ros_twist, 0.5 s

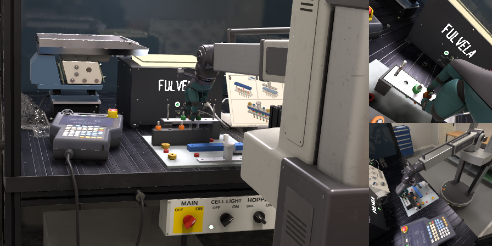R 899 69 84, -1 0 -100, 100 0 -1, 0, tips 15 35 122, 15 65 123, 7 33 70, -8 29 65, -18 31 57. Base. Camera -886 638 509, 93 -29 -23, -28 -96 6

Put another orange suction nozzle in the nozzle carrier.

twist: {linear: {x: 0.000, y: 0.000, z: 0.000}, angular: {x: 0.00, y: 0.00, z: 0.00}}
gripper: {position: 0.011}
thumb: {thumb_x: 0.000, thumb_y: -0.012, thumb_z: 0.000}
index: {index_x: 0.000, index_y: 0.007, index_z: 0.001}
middle: {middle_x: 0.000, middle_y: 0.002, middle_z: 0.027}
ring: {ring_x: -0.003, ring_y: 0.002, ring_z: 0.022}
little: {little_x: 0.000, little_y: -0.001, little_z: 0.024}
cmd_vel: {linear: {x: 0.000, y: 0.000}, angular: {z: 0.000}}
